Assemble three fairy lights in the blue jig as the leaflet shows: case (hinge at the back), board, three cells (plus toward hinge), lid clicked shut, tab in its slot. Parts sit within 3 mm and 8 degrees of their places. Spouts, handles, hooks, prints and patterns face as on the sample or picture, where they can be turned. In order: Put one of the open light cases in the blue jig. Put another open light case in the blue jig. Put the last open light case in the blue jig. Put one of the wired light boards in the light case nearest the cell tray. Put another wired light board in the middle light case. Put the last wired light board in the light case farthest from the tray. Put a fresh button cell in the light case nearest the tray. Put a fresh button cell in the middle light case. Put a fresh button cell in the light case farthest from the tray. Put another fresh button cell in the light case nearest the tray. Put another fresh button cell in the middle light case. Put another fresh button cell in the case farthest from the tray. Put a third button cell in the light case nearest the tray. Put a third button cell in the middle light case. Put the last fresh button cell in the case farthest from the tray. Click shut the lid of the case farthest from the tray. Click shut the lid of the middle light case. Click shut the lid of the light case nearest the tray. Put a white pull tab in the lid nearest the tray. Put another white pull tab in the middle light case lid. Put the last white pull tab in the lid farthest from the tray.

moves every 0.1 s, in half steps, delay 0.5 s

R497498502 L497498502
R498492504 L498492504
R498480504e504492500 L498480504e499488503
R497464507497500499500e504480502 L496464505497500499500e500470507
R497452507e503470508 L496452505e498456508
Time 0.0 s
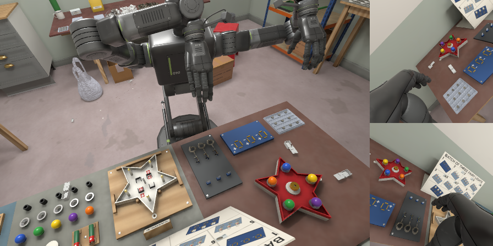C547 R508592375500600500515500401096t515488623i521606624m504606625r487607622l472604602e425555389 L598596413500600500485500599096t515512623i521394624m504394625r487393622l472396602e623602485

R496448505e504468510 L496446505e499452506
R497456502e503470508 L497456502e498456508
R497462499e503468508 L498460501e498458511
R498464501e503468508 L498464501e499460513
R498464501e501466509 L498464501e499460513
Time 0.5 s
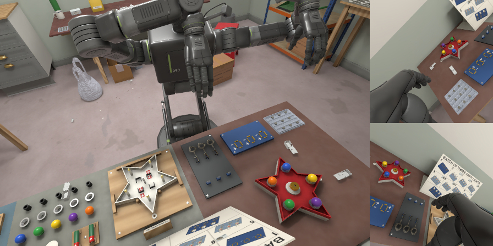C547 R508587375500600499515499401096t515488623i521606624m504606625r487607622l472604602e426552389 L598590414500600499485501599096t515512623i521394624m504394625r487393622l472396602e623598485

R498462501e501466509 L498462501e498458511
R497462499e501464509 L497460499e498456511
R497462499e501464509 L497460499e498454511
R497464499e501464509 L497462499e499454513
R497460499e503462508 L497458499e498452511
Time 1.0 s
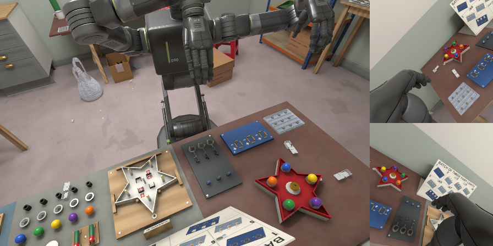C547 R508576376500600499515499401096t515488623i521606624m504606625r487607622l472604602e426544392 L598579414500600499485501599096t515512623i521394624m504394625r487393622l472396602e623586487

R499458498e503462508 L497456499e499450510
R499458498e503462508 L499458498e499450510
R499466498502500499500e502464506 L499464498e499452513
R499478498e501474502 L498476497502500499500e499464513
R496490498e503492501 Le498480508
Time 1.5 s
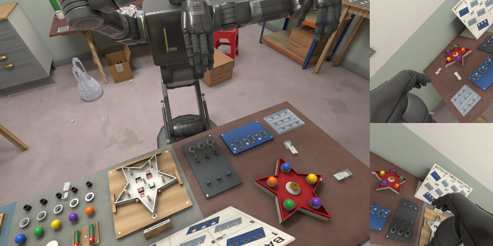C547 R508567376500600499515499401096t515488623i521606624m504606625r487607622l472604602e426534394 L598570414500600499485501599096t515512623i521394624m504394625r487393622l472396602e622574490

R496500498
hold
R498496501500500500500
hold
hold
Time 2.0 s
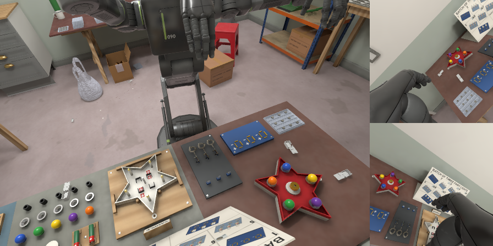C547 R508557375500600500515500401096t515488623i521606624m504606625r487607622l472604602e425525396 L598561413500600500485500599096t515512623i521394624m504394625r487393622l472396602e622561492

Li499500500m500505500r500501500
R497496499 Li497500500m500529496r500518501l500505503
Li495500500m501554477r501547490l503533506
Li495500500m502553460r502563461l507560489
Lm502533455r502546449l507558460
Lm501511470r501519456l502531454
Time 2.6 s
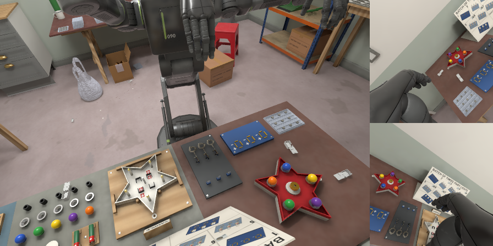C547 R508558375500600500515500401096t515488623i521606624m504606625r487607622l472604602e426525395 L598561413500600500485500599096t515512623i521394624m504394625r487393622l472396602e622560492

Lr501503479l501507471
Lr501500494l500499489
Lr501500498l501500496
Ll500499497 B501499501
Lr500500499l501500498 B506494511
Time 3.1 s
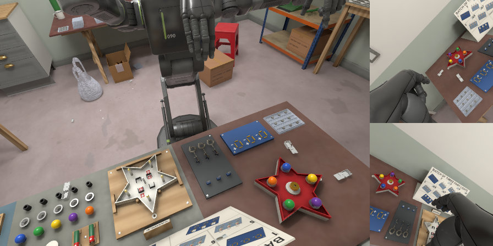C547 R508557375500600500515500401096t515488623i521606624m504606625r487607622l472604602e426525395 L598561413500600500485500599073t515512623i516395624m506454588r489458588l478455593e622560492

B516485528
B526475545
B532469554
B533469555
B529473548
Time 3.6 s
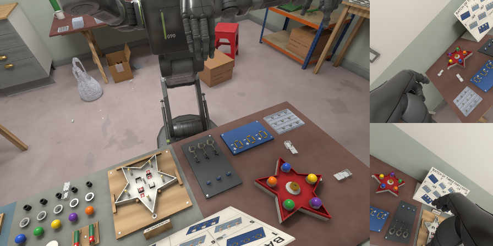C547 R508557375500600500515500401096t515488623i521606624m504606625r487607622l472604602e425525395 L598561413500600500485500599072t515512623i515395624m506456575r490460567l478461561e622560492

B521481535
B509492516
hold
L503498512498500501500
hold
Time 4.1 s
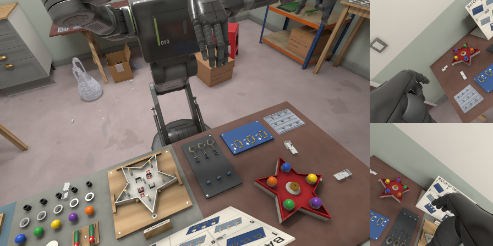C547 R513558363501600500531500405096t515488623i521606624m504606625r487607622l472604602e429525371 L596560416501600500469500595072t515512623i515395624m506456575r490460566l479461560e608560498

hold
hold
hold
hold
hold
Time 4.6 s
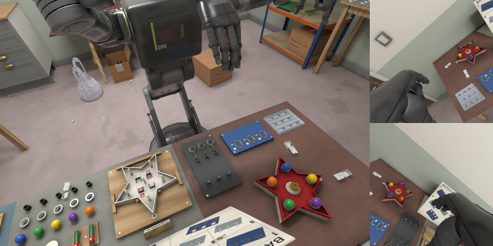C547 R518557361500600500537500407096t515488623i521606624m504606625r487607622l472604602e434525362 L598561419500600500463500593072t515512623i515395624m506456575r490460566l479461560e603561501

hold
hold
hold
hold
hold
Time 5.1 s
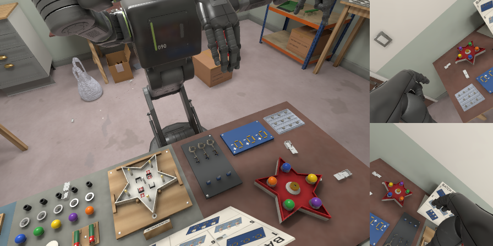C547 R518558360500600500537500407096t515488623i521606624m504606625r487607622l472604602e433525362 L597561418500600500463500593072t515512623i515395624m506456575r490460566l479461560e603560500

hold
hold
hold
hold
hold
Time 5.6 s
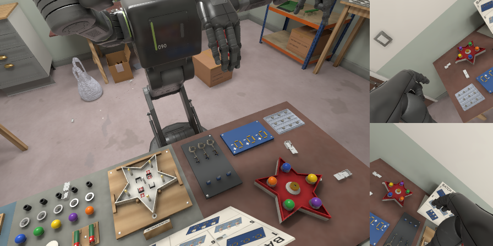C547 R518557360500600500537500407096t515488623i521606624m504606625r487607622l472604602e433525362 L597561418500600500463500593072t515512623i515395624m506456575r490460566l479461560e603560500

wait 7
Le500500500
Le500500500
Le500500500
Le500500500
Le500500500
Le500500500
Le500500500
Le491476523
Li500502501e485466533
L499500498500502500500t500494502i500512502
L502510499500504500500t500489501i500517501
L505526492498512501500t500489501
L503544479498526501500t500488500i500510500e502538496
L498562459498540501500t500489500i500511500e507544484
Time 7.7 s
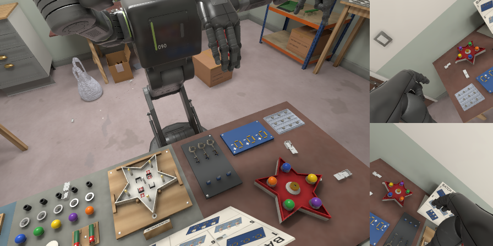C547 R518557360500600500537500407096t515488623i521606624m504606625r487607622l472604602e433525362 L597561418500600500463500593072t515512623i515395624m506456575r490460566l479461560e603560500

L491574442500550500500t500488500i500513500e512548471
L486576436500554500500t500488500i500512500e513558454
L487566442500548500500t500490500i500510500
L491558451500540500500t500490500i500505500
L491554456500538500500t500491500i500504500
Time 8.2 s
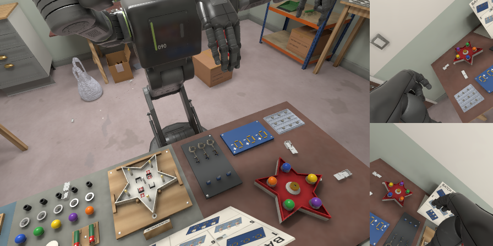C547 R518557360500600500537500407096t515488623i521606624m504606625r487607622l472604602e433525362 L597563416500600500468500595051t515500624i515412625m506456575r490460566l479461560e602560501

L489552457500538500500t500497499i500506499m500500499r500500499
L491554456499538498500t501483496i502521494m500500497r500500497l500499498
L491554456499538498500t500497500i499500500m501500500r499500500l500499500
L492554458500540500500t501489498i501507498m500500499r500500499l500500499
L492552458500540500500t500505502i499489503m500500502r500500502l500500501
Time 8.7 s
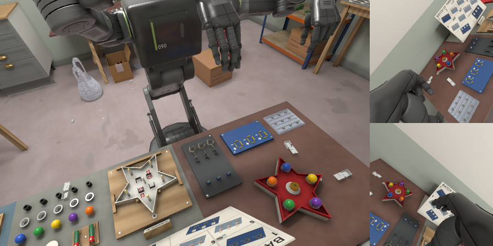C547 R518558360500600500537500407096t515488623i521606624m504606625r487607622l472604602e433525362 L595581402500600500509500600026t515483625i515429625m506456574r490460566l479461560e605574491

L491554456500538500500t499504501r500500501
L489554457499538498500l500500501
L490552459499538498500
L492552458499538498500t500501500
L491554456500540500500
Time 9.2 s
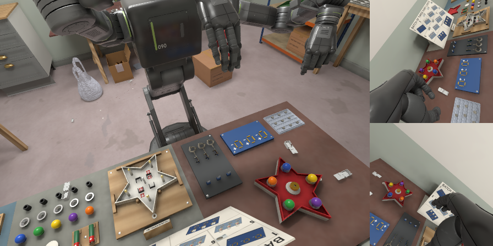C547 R518557360500600500537500407096t515488623i521606624m504606625r487607622l472604602e433525362 L594594392500600500540500591009t516472623i516439624m506456573r490460565l479460559e604586476

L489552457500540500500
L490552459499538498500
L492552458499538498500
L491552456499538498500
L489552457498538501500
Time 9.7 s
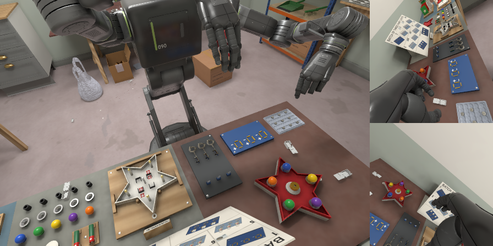C547 R518557360500600500537500407096t515488623i521606624m504606625r487607622l472604602e433525362 L592611379500600500573500569017t515475624i515431625m506456574r490460566l478461560e600595461

L492552460500538500500
L494546468499530498500
L495542477499522498500
L497538488499512498500
L497532495
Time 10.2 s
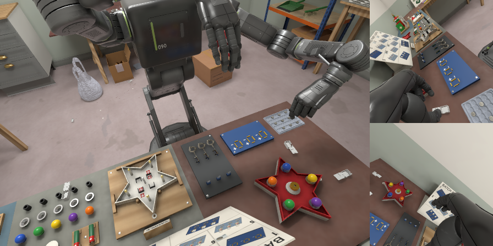C547 R518557360500600500537500407096t515488623i521606624m504606625r487607622l472604602e433525362 L590624368500600500591500542017t515475624i515431625m506456574r490460566l478461560e594597443

L497530499
L497526502
L497520502
L498514501
hold
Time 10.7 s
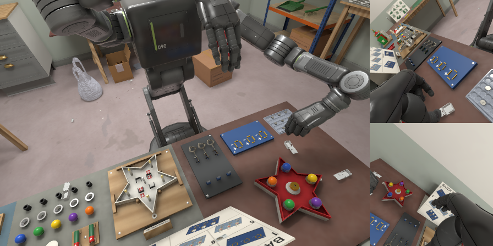C547 R518557360500600500537500407096t515488623i521606624m504606625r487607622l472604602e433525362 L589639359500600500599500515017t515475624i515431625m506456574r490460566l478461560e586596429

L498500501500502500500
hold
hold
hold
hold
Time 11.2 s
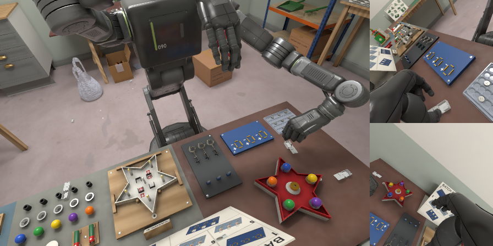C547 R518557360500600500537500407096t515488623i521606624m504606625r487607622l472604602e433525362 L589646359500600500599500515017t515475624i515431625m506456574r490460566l478461560e585598429

L497496502
L495494503
hold
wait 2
L498502501
L498512501
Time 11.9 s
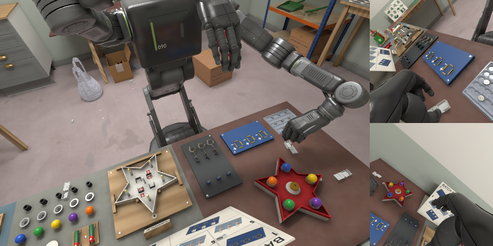C547 R518557360500600500537500407096t515488623i521606624m504606625r487607622l472604602e433525362 L589646359500600500599500514017t515475624i515431625m506456574r490460566l478461560e585598429

L500522500
L501528502500498500500
L501526502
L498522501
L497514502
L497508502
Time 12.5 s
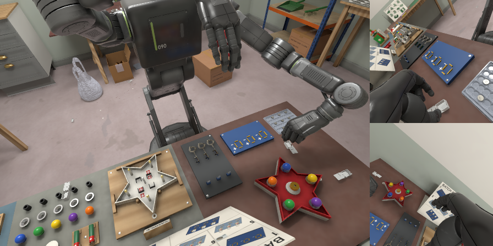C547 R518557360500600500537500407096t515488623i521606624m504606625r487607622l472604602e433525362 L589648359500600500599500514017t515475624i515431625m506456574r490460566l478461560e585598429

hold
hold
hold
Lt500495500i500505500
hold
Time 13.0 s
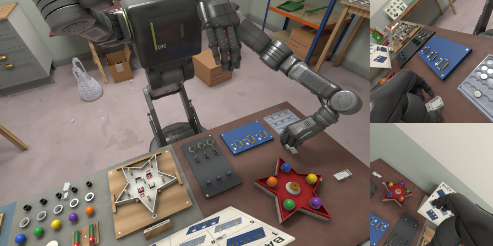C547 R518557360500600500537500407096t515488623i521606624m504606625r487607622l472604602e433525362 L589654359499600500599500515017t515475624i515431625m506456574r490460566l478461560e583600428

Li500505500
Lt500496500i500505500
Lt500496500i500505500
L498498501i500505500
Lt500498499i500504499m500500499
Lt501495499i501506498m500500497r500500497l500500497
L497496502t501495498l501500497
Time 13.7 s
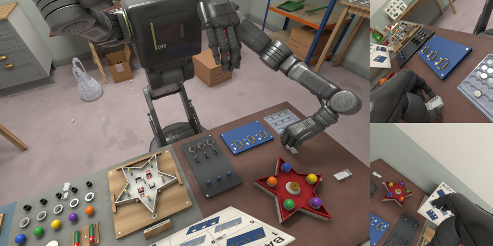C547 R518557360500600500537500407096t515488623i521606624m504606625r487607622l472604602e433525362 L589654359500600500599500515010t515471624i516436625m506456574r490460566l478461560e583600428

L497490502t501492498i501507498m500500497r500500497
L498480501m500500497r500500497l501499498
L498470501m500500497r500500497l500500498
L494462502
L486456504500498500500t500493499m500500497r500499498l500499498
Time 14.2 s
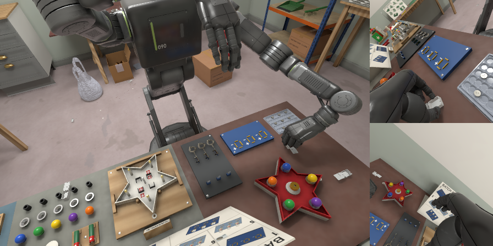C547 R518557360500600500537500407096t515488623i521606624m504606625r487607622l472604602e433525362 L589654359500600500599500515008t515470624i515439626m506456573r490460566l478461559e583600428

L473458505500496500500
L454468510500492500500
L430480516500486500500e513530544
L409490520500482500500
L398498522500482500500r500499499
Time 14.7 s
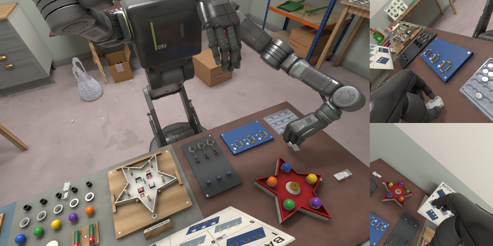C547 R518557360500600500537500407096t515488623i521606624m504606625r487607622l472604602e433525362 L589649359500600500599500515007t515470624i515439625m506456569r490460561l479461555e584599429

L397502520499482503500t500498499i500501500
L412506518499482503500t500499501i500499502m500500508r500501507l500502506
L430512513501486502500i500499502r500501507
L456516509500492500500t500499501i500501501
L476518503500496500500t500496501i501505500
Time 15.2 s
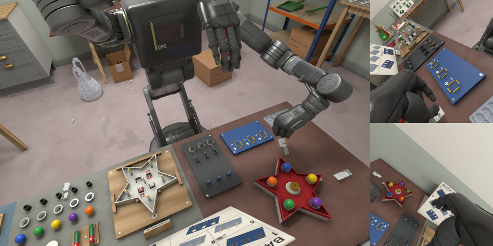C547 R518558360500600500537500407096t515488623i521606624m504606625r487607622l472604602e433525362 L575642362500600500597500525000t515464624i516445624m506456567r490459560l479459554e587605439

L491514501t500496500
Lt500495500i500504499
L497500502t500495498i500506498m500500499r500500499l501500499
Lt500494498i500506498m500500497r500500497l501500498
L498498501t500495498i501506498r500500498
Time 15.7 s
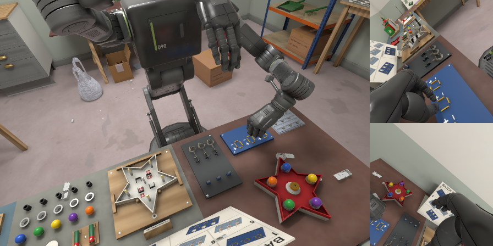C547 R518557360500600500537500407096t515488623i521606624m504606625r487607622l472604602e433525362 L555645366500600500593500537000t515462624i516445626m506456574r490460566l478461559e585613446

L503496498500496500500t500500499i500501500
L506494494503490501500t500510500i499490500m500500501r500500501l500500501
L512494490503482501500t500515500i498483500m500500502r500500502
L518492484503474501500t500514500
L524492482504468502500t500509500i499489500l500500501
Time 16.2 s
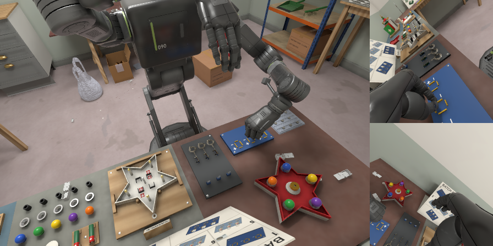C547 R518557360500600500537500407096t515488623i521606624m504606625r487607622l472604602e434525362 L553647366500600500593500538000t515459624i516448626m506456573r490460564l479461558e584614446

L527490478505464504500
L527490478505462504500
L527490478505462504500
L529490479505460504500
L528490477504462502500
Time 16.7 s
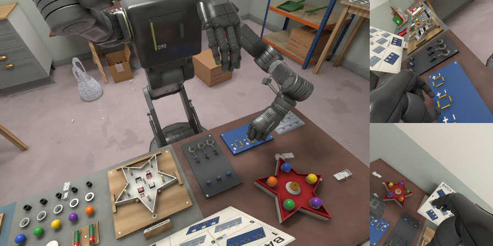C547 R518557360500600500537500407096t515488623i521606624m504606625r487607622l472604602e434525362 L556647364499600502587500549012t515472624i515435626m506456574r490460565l479461559e585614446

L527490478502462503500
L527490478503462505500
L528490480503462505500
L527490478502462506500
L529490479502462506500
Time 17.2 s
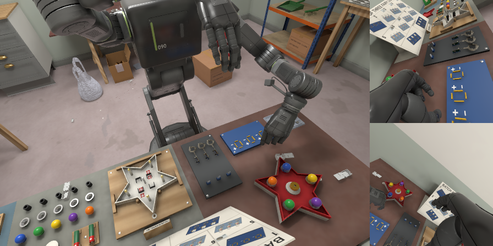C547 R518557360500600500537500407096t515488623i521606624m504606625r487607622l472604602e433525362 L564645358493600506565500576018t515476624i515431626m506456574r490460566l479461560e585613447

L529490479500462504500
L528490480500462504500
L524494482500464504500
L519500486500472504500
L514508489499480503500
